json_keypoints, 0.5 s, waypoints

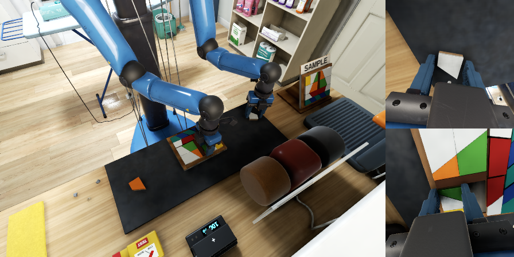R 529 19 823, 0 0 -100, -100 0 0, 39. L 475 304 810, -1 0 -100, -48 -88 1, 49. Base. Camera 836 -210 1449, -53 29 -80, 48 88 0
{"right": {"points": [529.1, 20.0, 943.1, 558.1, 19.5, 823.0, 499.1, 19.5, 823.2]}, "left": {"points": [476.3, 304.0, 930.2, 458.8, 273.3, 810.4, 492.2, 334.1, 810.0]}, "base": [0.0, 0.0, 0.000]}

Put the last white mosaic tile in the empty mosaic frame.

{"right": {"points": [529.3, 19.0, 946.2, 565.8, 19.6, 826.1, 491.8, 19.6, 826.4]}, "left": {"points": [476.7, 304.7, 934.5, 463.3, 280.6, 814.8, 488.5, 327.3, 814.3]}, "base": [0.0, 0.1, 0.000]}
